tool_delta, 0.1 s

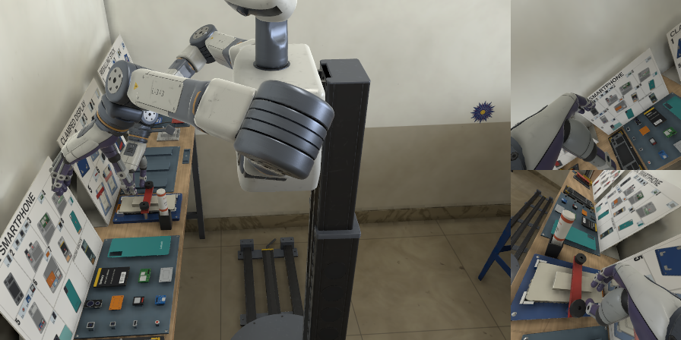R -373 843 1202, 0 100 0, -38 0 -93, 25, tips 21 35 121, 24 75 125, 7 75 125, -10 41 66, -21 39 60. L -305 504 735, 0 100 0, 100 0 2, 96, tips 15 12 123, 21 -106 124, 4 -106 125, -13 -107 122, -28 -104 102. Base. Camera 902, -1 55 84, 100 2 0

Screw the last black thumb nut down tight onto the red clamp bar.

R520492500500500499510t492488503m500501500r500500500l500500500 L501503499500500500500 B500500500
